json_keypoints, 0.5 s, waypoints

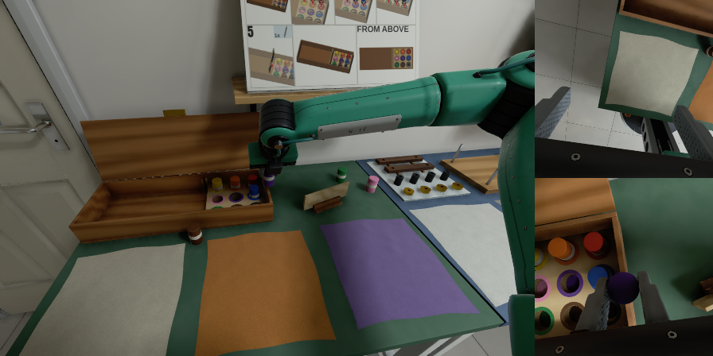R 619 -123 124, 50 -3 -86, -5 -100 0, 30. L 481 345 358, 0 0 -100, 0 -100 0, 110. Base. Head -12 36. Camera 140 -17 462, 79 -17 -59, -21 -98 0
{"right": {"points": [559.1, -119.8, 228.1, 620.7, -98.4, 124.3, 618.1, -148.0, 124.4]}, "left": {"points": [481.1, 345.0, 477.8, 480.9, 279.9, 357.8, 480.9, 409.9, 357.7]}, "base": [0.0, 0.0, 0.000], "head": [-0.208, 0.627]}

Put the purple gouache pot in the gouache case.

{"right": {"points": [579.5, -32.2, 205.8, 641.1, -15.2, 102.3, 639.1, -55.0, 102.3]}, "left": {"points": [481.1, 345.6, 477.6, 480.9, 280.6, 357.6, 480.8, 410.6, 357.6]}, "base": [-0.1, 0.0, 0.000], "head": [-0.206, 0.628]}
